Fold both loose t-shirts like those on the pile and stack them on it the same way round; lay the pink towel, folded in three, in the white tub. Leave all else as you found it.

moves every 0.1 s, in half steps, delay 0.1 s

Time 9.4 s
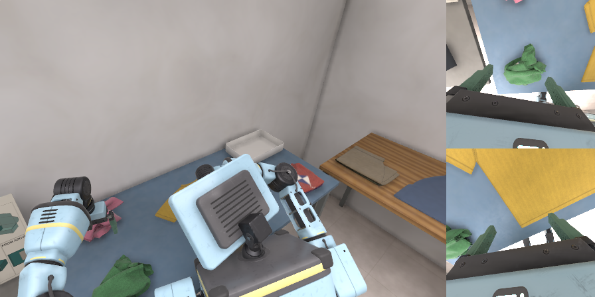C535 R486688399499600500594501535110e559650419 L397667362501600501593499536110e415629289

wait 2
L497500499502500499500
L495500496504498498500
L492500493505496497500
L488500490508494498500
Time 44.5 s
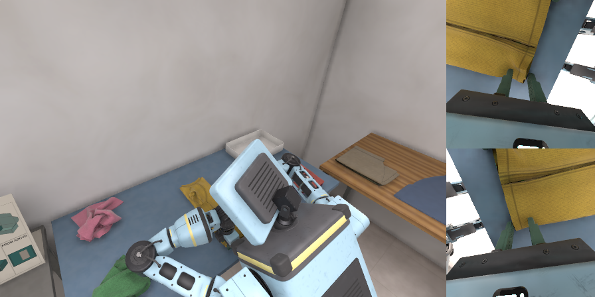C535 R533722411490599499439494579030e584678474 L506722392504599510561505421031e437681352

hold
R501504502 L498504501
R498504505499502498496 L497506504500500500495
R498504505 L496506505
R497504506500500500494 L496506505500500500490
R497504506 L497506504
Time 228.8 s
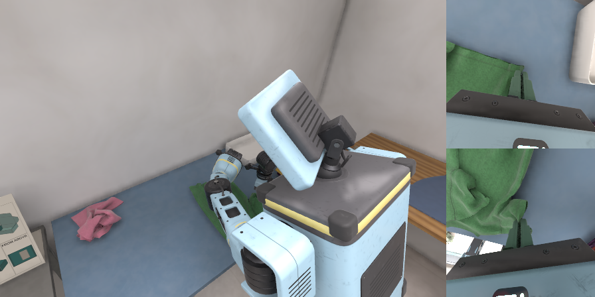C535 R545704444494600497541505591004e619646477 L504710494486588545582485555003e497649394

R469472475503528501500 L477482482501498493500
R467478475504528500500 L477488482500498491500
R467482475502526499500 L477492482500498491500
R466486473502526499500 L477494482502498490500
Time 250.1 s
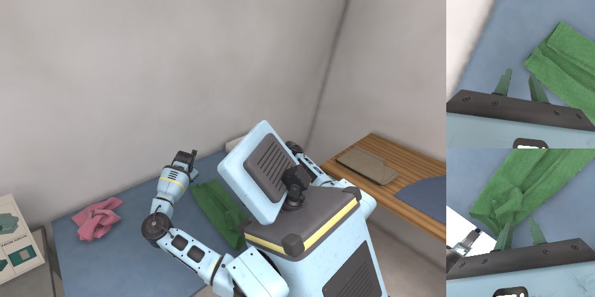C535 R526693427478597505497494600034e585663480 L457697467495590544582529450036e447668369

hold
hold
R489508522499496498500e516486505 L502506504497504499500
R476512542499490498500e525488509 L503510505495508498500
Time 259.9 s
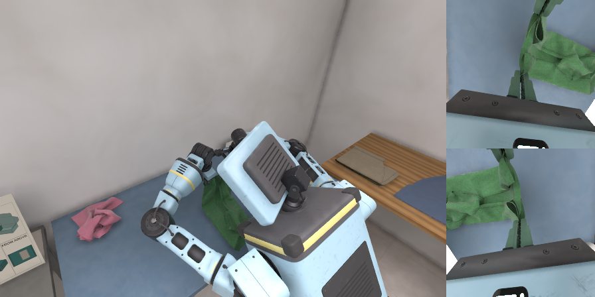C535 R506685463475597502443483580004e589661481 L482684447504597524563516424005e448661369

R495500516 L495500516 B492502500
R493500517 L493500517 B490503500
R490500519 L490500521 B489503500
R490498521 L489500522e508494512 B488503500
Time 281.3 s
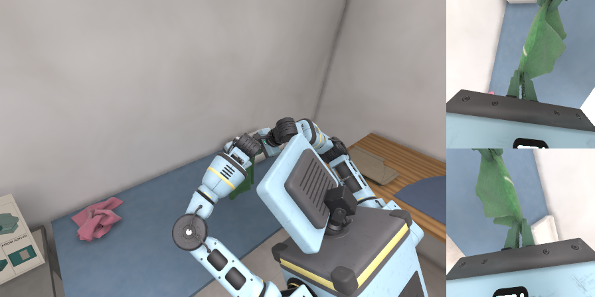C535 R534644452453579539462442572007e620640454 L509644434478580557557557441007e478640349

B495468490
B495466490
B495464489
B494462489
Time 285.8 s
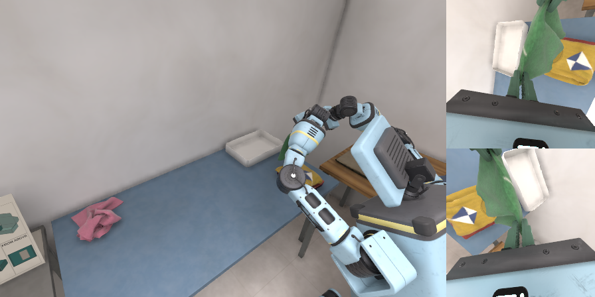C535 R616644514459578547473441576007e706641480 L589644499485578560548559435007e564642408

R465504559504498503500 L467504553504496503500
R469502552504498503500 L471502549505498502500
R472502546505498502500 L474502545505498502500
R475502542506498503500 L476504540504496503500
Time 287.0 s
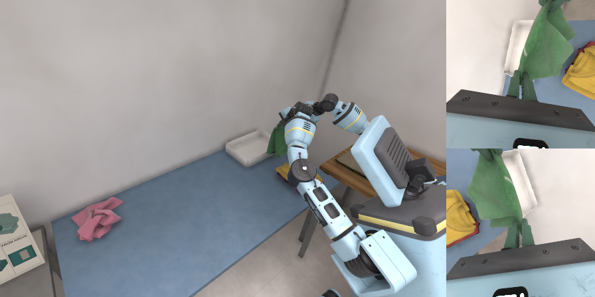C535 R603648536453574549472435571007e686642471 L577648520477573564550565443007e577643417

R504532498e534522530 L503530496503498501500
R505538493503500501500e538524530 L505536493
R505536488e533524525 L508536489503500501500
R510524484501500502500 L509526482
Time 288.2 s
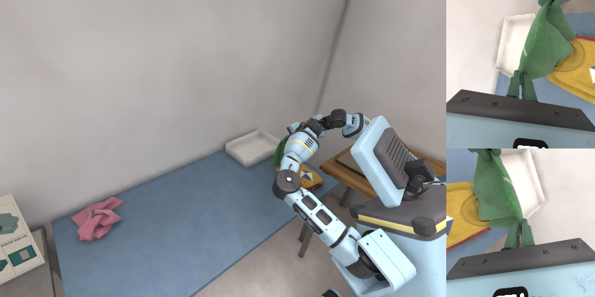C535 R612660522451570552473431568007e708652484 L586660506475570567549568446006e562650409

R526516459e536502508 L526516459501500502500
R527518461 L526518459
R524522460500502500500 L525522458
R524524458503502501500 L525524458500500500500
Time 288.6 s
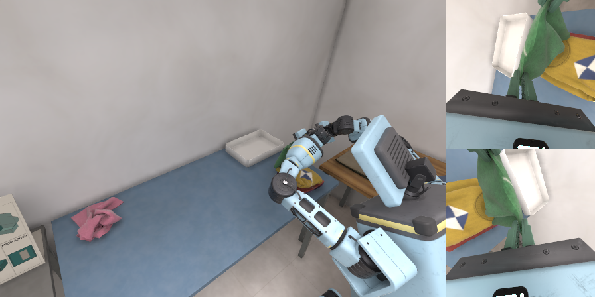C535 R618663513451569553474431567007e716654486 L591663497474569567548570447006e557651406

R525526458503500501500 L525528458503500501500
R526530459503500501500 L528532458
R526534459503500501500 L528534458501498502500
R524538460 L524536460501498502500e492506493
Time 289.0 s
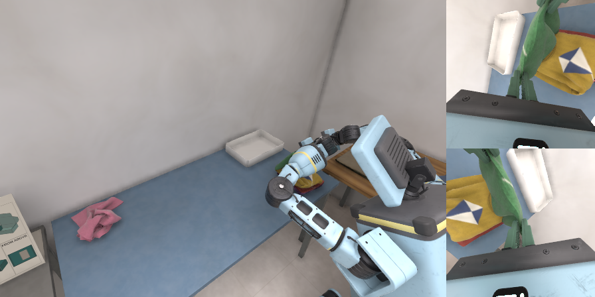C535 R623670504451568555475429566007e722657487 L597670488473568569548571448006e554654403

R524538463501500502500 L521538462503500501500
R521538467504502503500 L520538465503500501500
R519540467504502503500 L522540468503500501500
R517542471504500503500 L519542472504498503500
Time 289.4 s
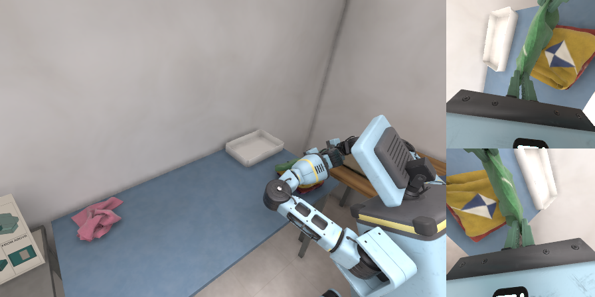C535 R628678496450566556477427565007e726661488 L602678480472566570548573451006e552656402

R516540474504500503500e514514502 L516542474
R515540477 L516540474501500502500
R513536477503502501500 L515538477504500503500
R512536480503500501500 L512534480e498510501
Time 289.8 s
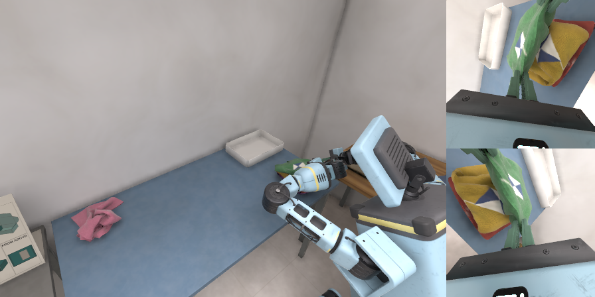C535 R631687491449564558478426563007e729665488 L605687474470564571547575452006e552661402

R510532484504500503500 L511534483
R511532486 L510530484501500502500
R509530486503502501500 L509530486504498503500
R508526489503502501500 L507526487
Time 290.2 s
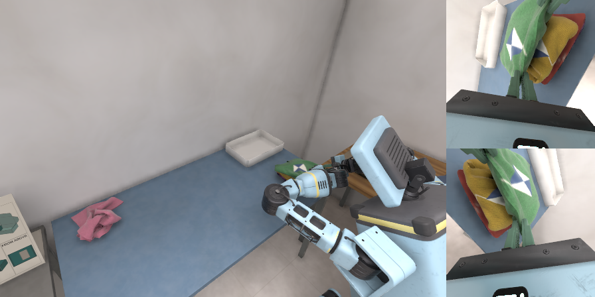C535 R634694487449562559480424562007e730669489 L607694471469562572546576454006e552664403

R506524490503500501500 L506524490
R503514494 L503514494
hold
hold
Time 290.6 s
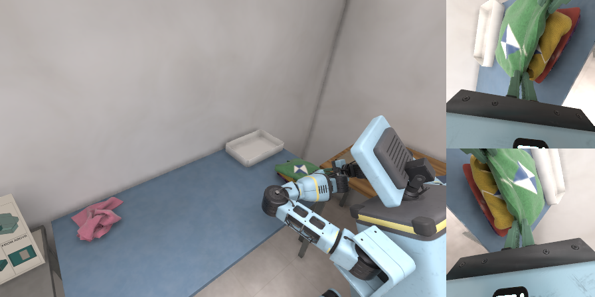C535 R635698485448561561480423560007e731672489 L608698469469561573546577455006e553667404

hold
R505502497 L505502497501500502500
R509504495 L509504495
R513506495 L513504495
R512504494 L511504494
R507502496 L507504496
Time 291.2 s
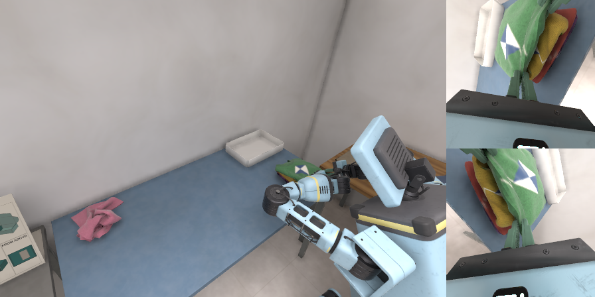C535 R636698484448561560480423561007e732673489 L610698468468560573545577456006e554667405

hold
hold
hold
R500500500500500500505 L500500500500500500506
hold
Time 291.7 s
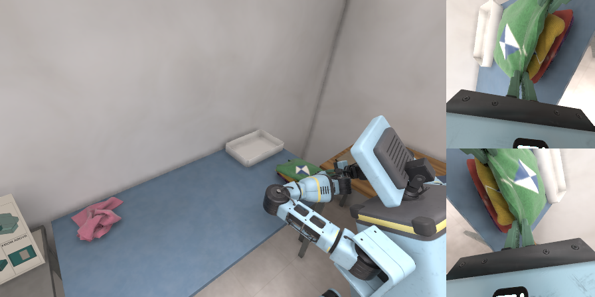C535 R637699484448561560480423561007e733673489 L611699468468560573545577456006e554667406

L501500497
L501498497500500500497
hold
hold
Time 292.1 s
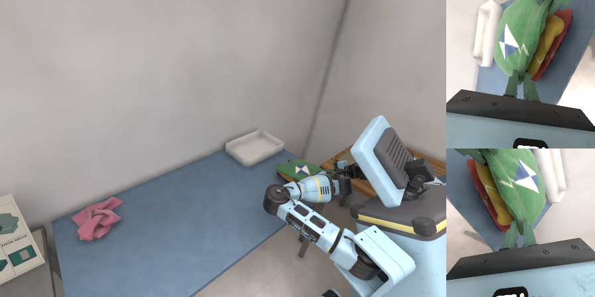C535 R637699484448561560480423561012e733673489 L611699468468560573545577456010e554667406

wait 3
L500500500500500500503
hold
hold
L500500500500500500497
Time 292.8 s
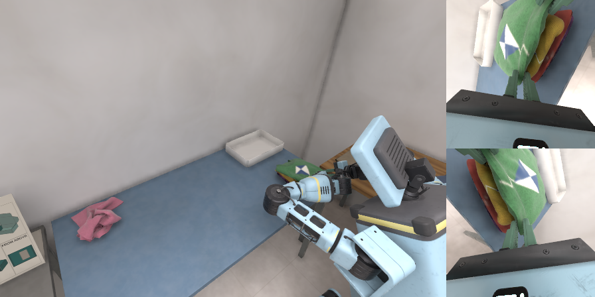C535 R637699484448561560480423561012e733673489 L611699468468560573545577456012e554667406

hold
L500500500500500500503
hold
hold
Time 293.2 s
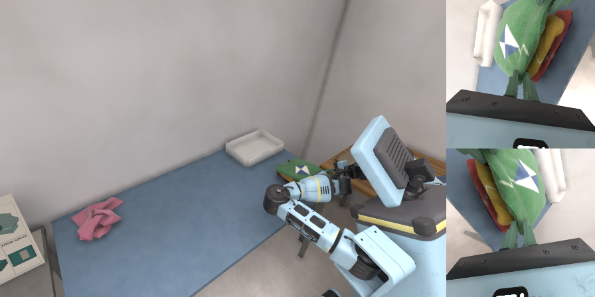C535 R637699484448561560480423561012e733673489 L611699468468560573545577456012e554667406

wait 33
R502500499500500500508 L500500500500500500508
R502498499
R501498497500500500509 L502500499
R505498493 L505498493499500498500
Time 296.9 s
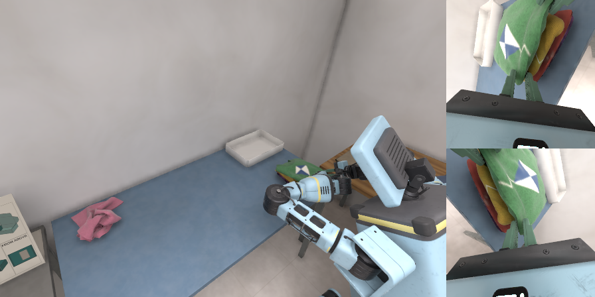C535 R637699484448561560480423561012e733673489 L611699468468560573545577456020e554667406

R509496486497500499510 L509496486496502497500
R510492481496500497500 L512492480496502497500
R513490477496500497500 L513490477496500497504
R514490479496498497500 L512490480496500497500e506480503
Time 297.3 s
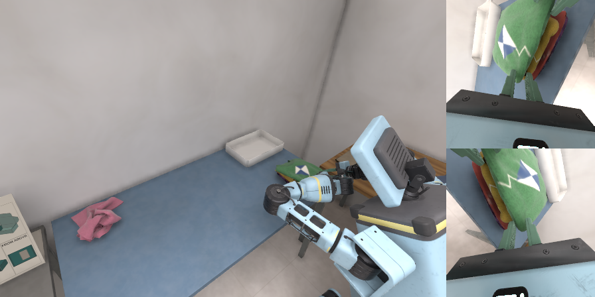C535 R639698481449562560480424562022e733672489 L613698465470562572546576454020e555667406

R511488483496498497504 L510488484496500497500e504470500
R504482491493498495500 L504482491494502497500
R499474498490498494500 L501476497490502494504
R497468504487498493500e502472499 L497466504487502493500
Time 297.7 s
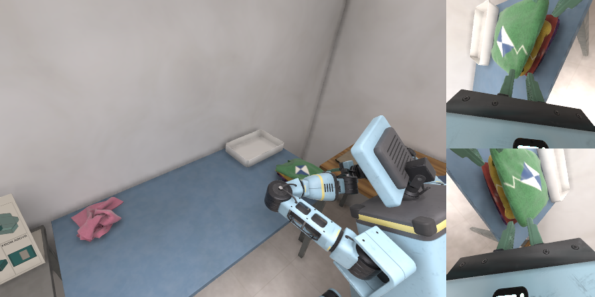C535 R641695478450565557477427564026e733670488 L615695461471565570547574451024e555662406

R498462505487498493504e501466497 L498460505487502493500
R498458505489498492500 L498458505489502492500
R496460505489496492500 L497462506489502492500
R493466508486496491500 L491466509487504493500
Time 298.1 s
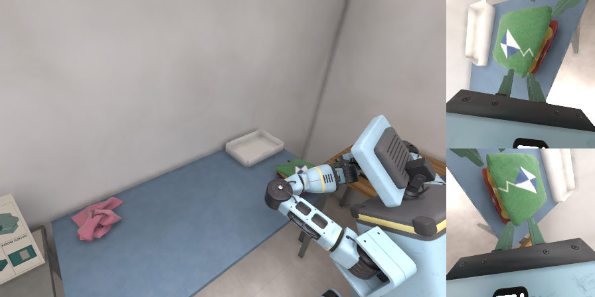C535 R641687479453573550472434570030e733663488 L615686462477573565550566444028e554658404

R494470514484496490500 L489470514485504492500
R490474521482496491500 L485472519483504489500
R488474529484496490500 L479474524483504489500
R485476537483498489500 L473478530484504490500
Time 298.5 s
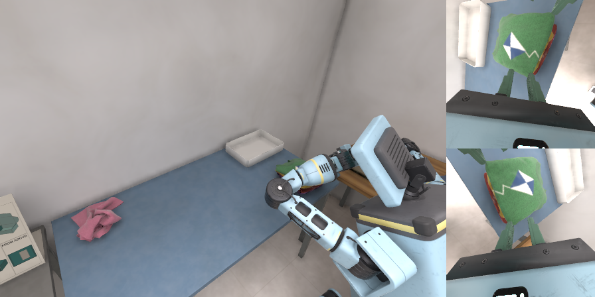C535 R639680481456581539466444576030e731660488 L613680465484581556553555436028e554656403

R482478543483498489500 L469478536484504490500
R479480547484496490500 L468480542484504490500
R478482550484496490500 L466482543484502490500
R486490534489498492500 L476490528489502492500
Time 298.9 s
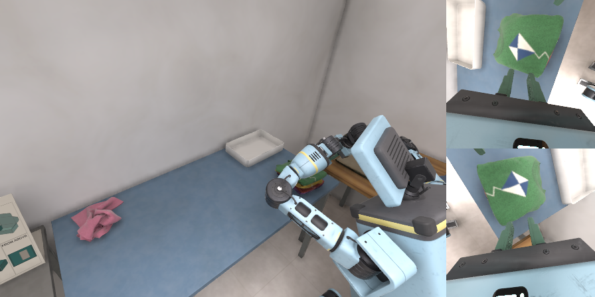C535 R635675490462589527459458581030e726657487 L606675472492589546554542427028e554655403

L489496510
R500498500500500500500 L498498501500500500500
hold
hold
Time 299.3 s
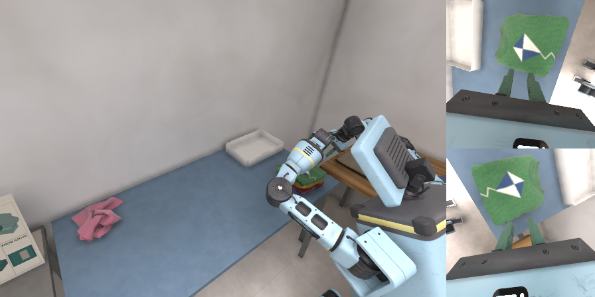C535 R634673495465591522457464583030e722656487 L603673476496591541555536425028e555655404

B500501500
B501502500
B501504501
B501506501
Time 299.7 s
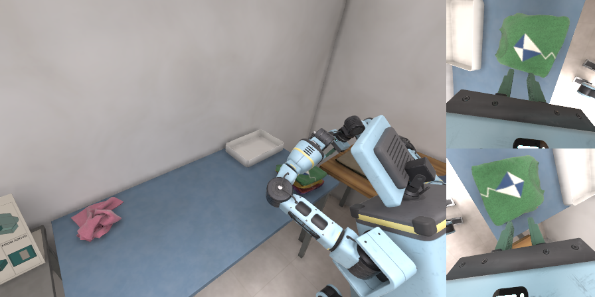C535 R633673495465591522457463583030e722656487 L603673476496591541555537425028e554655404

B501508501
B502510501
B503511502
B503513502
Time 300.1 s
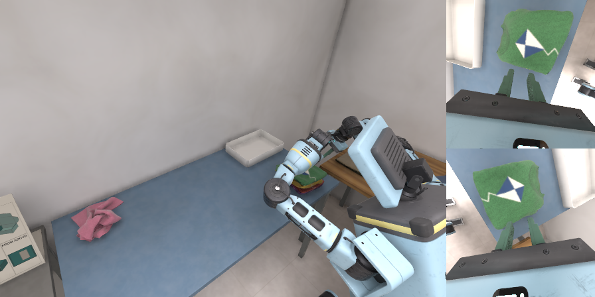C535 R630673493465591522457463582030e719656486 L599673474495591541555537425028e551655403

B503515502
B503516502
B504518502
B504520503
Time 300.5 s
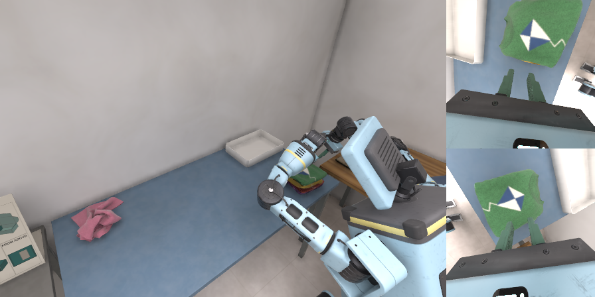C535 R623673491465591522456463582030e712656485 L592673472495591541556537426028e545655400

B505521503
B505523503
B505525503
B505526504
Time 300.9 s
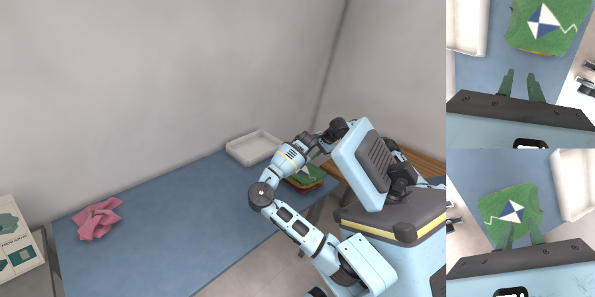C535 R612673489465591522456463582030e701656483 L582673469495591541556537426028e535655397

B506527504
B506529504
B506530504
B506531505
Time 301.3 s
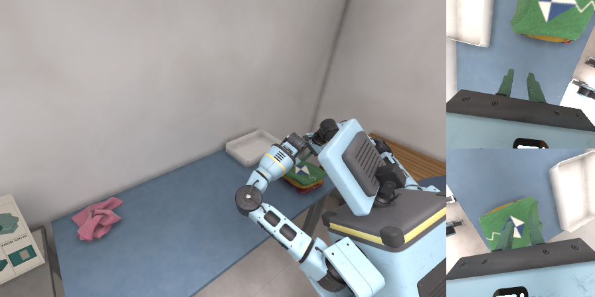C535 R599673485465591521455463581030e688656480 L569673465494591541557537427028e523655392

B507532505
B507533504
B507534504
B507536505
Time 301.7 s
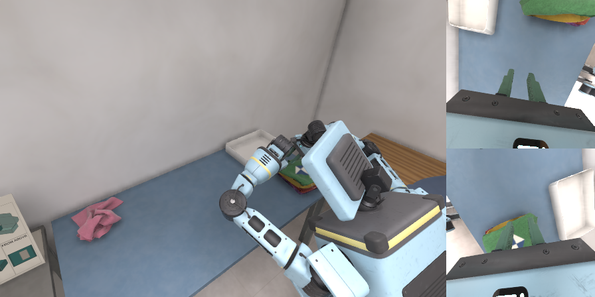C535 R584673480464591521454463581030e673656476 L554673460494591541558537427028e509655386

B508537506
B508537505
B508538505
B508539505
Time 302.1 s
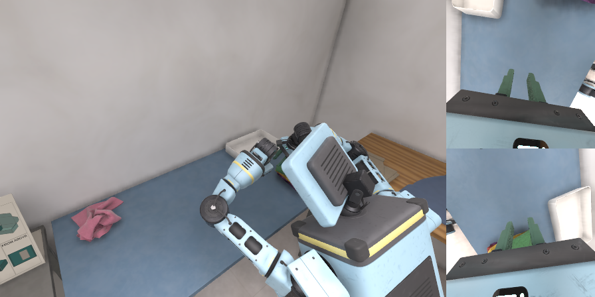C535 R566673474464591520452463580030e655656472 L537673454493591541559537428028e493655379

B508539506
B508539506
B508540506
B509540505
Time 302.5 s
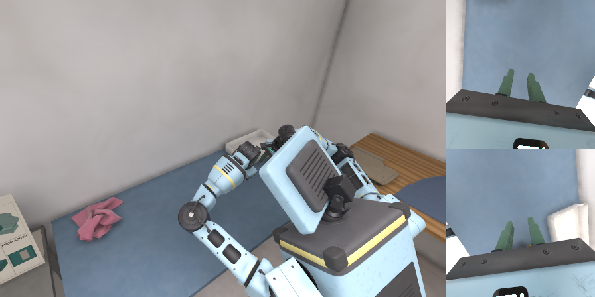C535 R548673468464591520451463579030e637656467 L518673447492591541561537429028e476655372

B509541505
B508541506
B508541506
B509541506
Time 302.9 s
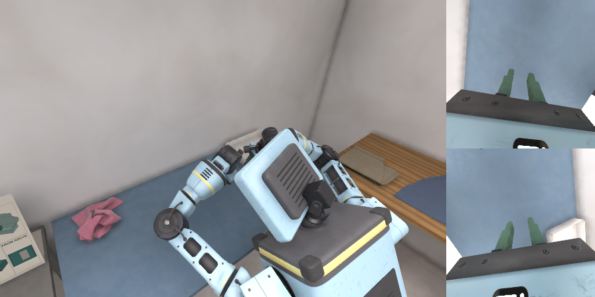C535 R528674461463591519450463578030e618656462 L500673440492591541562537430028e458655363

B509541505
B508541506
B508541506
B509541506
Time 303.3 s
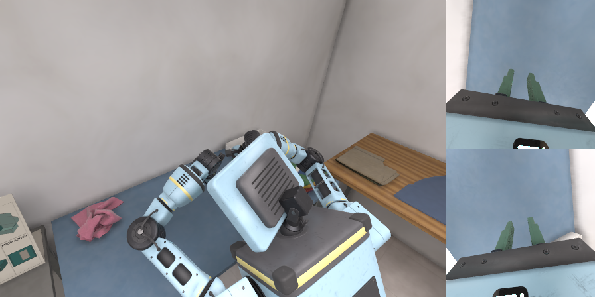C535 R509674454463591518448463577030e598656456 L481673432491591540563537431028e441655355

B509540505
B508540505
B508539505
B508538506
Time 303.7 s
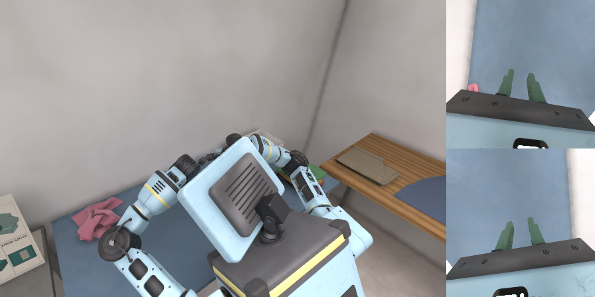C535 R490674446463591518447463577030e579656450 L462673424490591540564537432028e423655346

B508538506
B508537505
B507536505
B507536505
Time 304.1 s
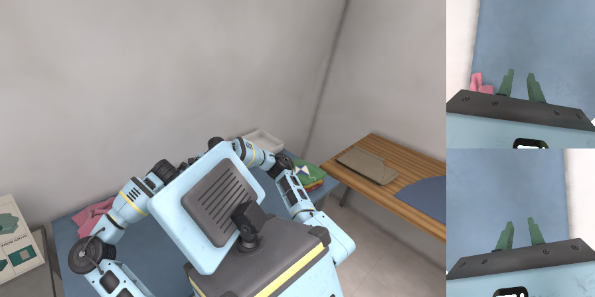C535 R472673439462591517446463576030e561656444 L445673416490591540565537434028e407655338

L502500499 B507535505
B507533504
B507532504
B507531504
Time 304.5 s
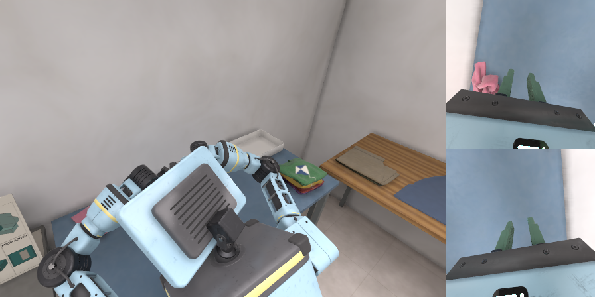C535 R456673431462591517445463575030e545656438 L429673408489591540566537435028e393655330

B506529504
B506528504
B505527504
B505526504
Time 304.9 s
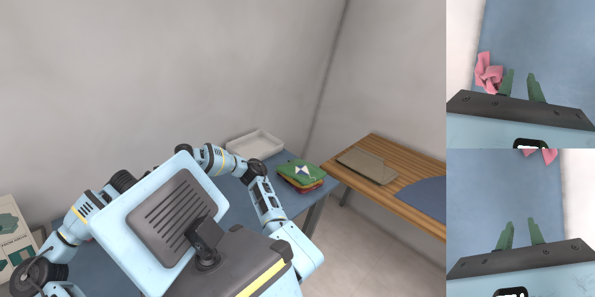C535 R443673425462591516444463574030e532656433 L416673402489591540567537435028e380655323

B505524504
B505523503
B505521503
B504519503
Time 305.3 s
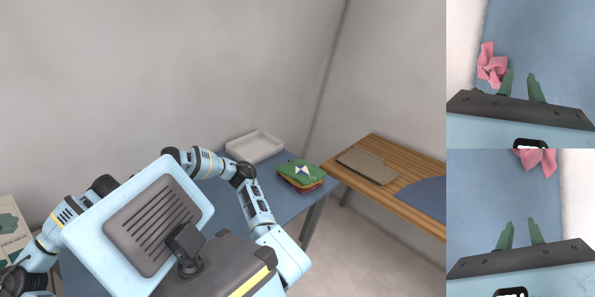C535 R431673420462591516443463574030e520656429 L405673396488591540568537436028e370655317

B504518502
B503516502
B503515502
B503513502
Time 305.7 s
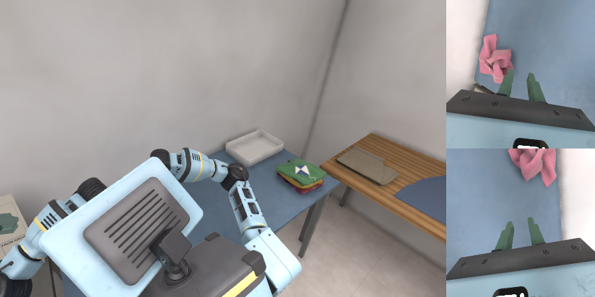C535 R423673416462591516443463573030e512656425 L397673392488591540568537437028e363655312

B502511501
B502509501
B502507501
B501505501
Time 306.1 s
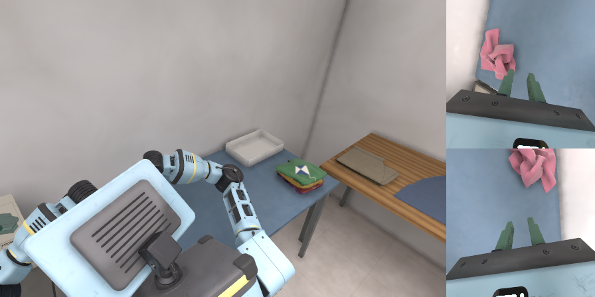C535 R418673414462591515442463573030e507656423 L392673389488591540568537437028e358655310

B500504501
hold
hold
hold
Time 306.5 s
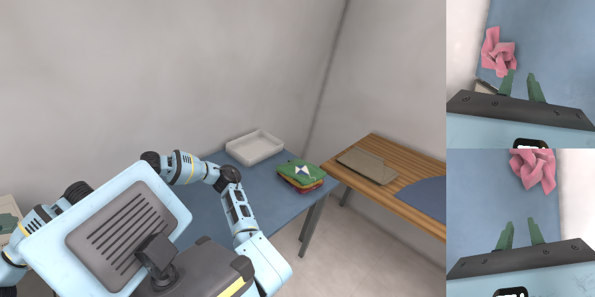C535 R416673412462591515442463573030e505656422 L390673388488591540569537437028e356655308

hold
hold
R497500499500502500500 L496500500500498500503
R486500503496512502500 L471500504502494495500
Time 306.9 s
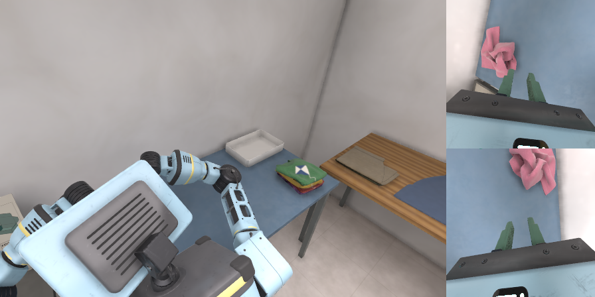C535 R416673413462591515442463573030e505656422 L390673388488591540569537437028e356655308

R471502506494524505500 L446502508502488490500
R463504508492530506500 L433504510502486487500
R464504510492530506500 L434502512502486487500
R467504510492530506500 L436502511502486487500
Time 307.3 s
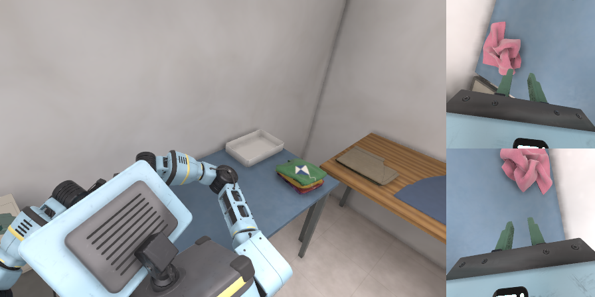C535 R411674414461591517455465582030e501656421 L381674390490591540575533443031e354657306

R467506510492530506503 L438506512503484489500
R466508513492530506500 L441506513503484489500
R466508513493530508500 L442506514503486489500
R469510514493530508500 L442508514502486487500
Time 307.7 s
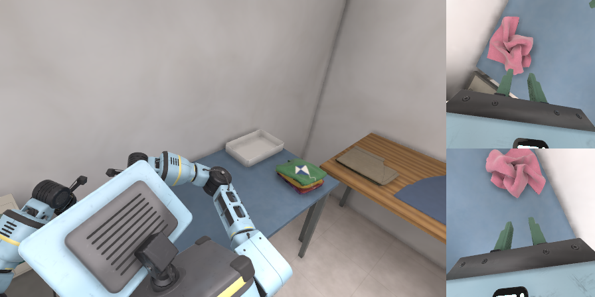C535 R404675416462590520476469592033e494657419 L367675392494591541584527452031e353660303

R470512516492528506500 L445510515502484487503
R468512517492528506500 L447510516503484489500
R469512518492530506500 L453510518503486489500e502502504
R471514517492530506500 L454510520503486489500e504498507
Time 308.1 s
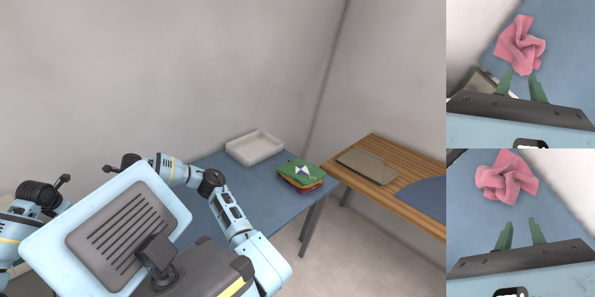C535 R397677419462590523498474597033e489658416 L355677395498591542591519462034e352662303

R472514519492530506500 L454512520503486489500
R473516521492530506500 L456514520503484489500
R474516523493530508503e480500488 L460512523502484487500
R474518525493530508500 L463514524502486487500
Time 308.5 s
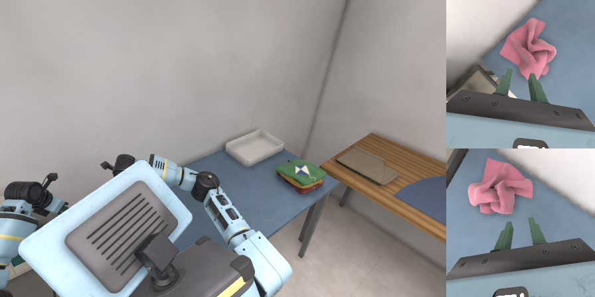C535 R391681424464590526521481596033e483659413 L345679399502590544596511473034e354662306

R475518526492530506500 L465514525503486489500
R475520526492528506500 L468516526502484490500
R475518526493528508500 L470514529503484489500
R478522527494528510500 L473518530503482494500
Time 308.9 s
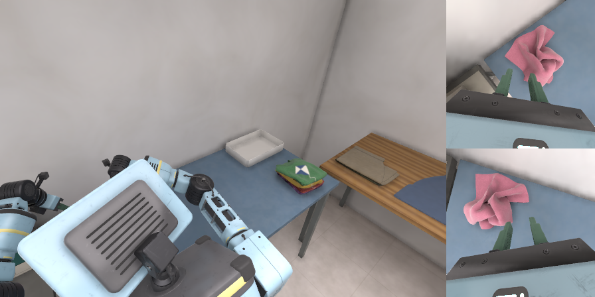C535 R385685429465589528543489590036e478660410 L338683405505589545599503484034e357662311

R477528530495526512500 L475526529504478500500
R475534531496526513500 L475532529505476502500
R476540533496526513500 L475538529504476500500
R476546533496526513500 L477546530503476501500
